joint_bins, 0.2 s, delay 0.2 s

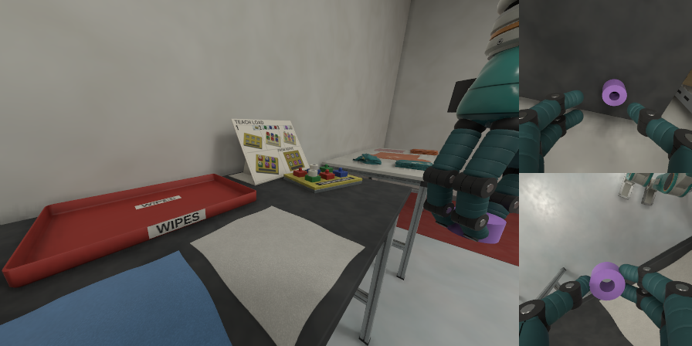R joints 110 74 -95 123 -77 73 139, 379 -197 145, 1 2 -100, -32 95 1, 26, tips 0 -22 145, 12 22 146, -12 21 146. L joints 85 103 -112 64 -61 57 120, 333 752 71, 9 14 -98, -87 50 -1, 46, tips 0 32 146, 12 -31 147, -12 -32 147. Torso joints 480. Base. Head 5 15. Camera 201 8 233, 96 8 -26, 9 -100 0

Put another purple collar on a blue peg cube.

128 128 128 128 128 128 128 24 128 128 128 128 128 128 128 128 128 127 128 128 127 129 128 127 95 128 128 128 128 128 128 128 128 128 128 128 128 128 128 128
